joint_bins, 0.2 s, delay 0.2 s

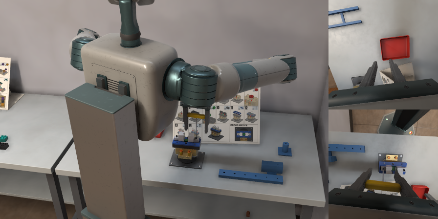R joints 80 19 -107 125 -111 79 -87, 399 -26 1029, 0 0 -100, -30 95 0, 79. L joints 71 50 -103 123 64 -75 11, 451 238 978, 0 0 -100, 92 39 0, 42. Torso joints 931. Base. Camera -837 -801 2019, 68 52 -52, 59 -81 -4

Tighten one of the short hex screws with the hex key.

131 126 122 128 126 123 85 138 128 128 128 128 128 128 128 84 128 128 128 128
